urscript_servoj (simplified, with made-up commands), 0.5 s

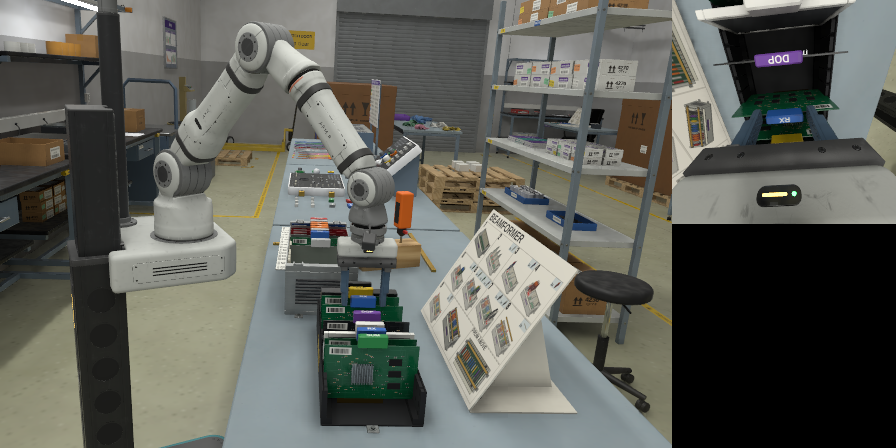R joints 65 38 99 0 43 -131, 291 -506 129, 0 0 -100, -91 42 0, 64. Torso joints 594. Base. Camera -250 -1379 549, 46 85 -26, 88 -46 5
servoj([1.1428, 0.6630, 1.7257, 0.0021, 0.7545, -2.2830])
rq_move(107)
set_torso([0.594])
set_base([0.000, 0.000, 0.0000])

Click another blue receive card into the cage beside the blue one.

servoj([1.1430, 0.6554, 1.7255, 0.0021, 0.7623, -2.2833])
rq_move(163)
set_base([0.000, 0.000, 0.0001])
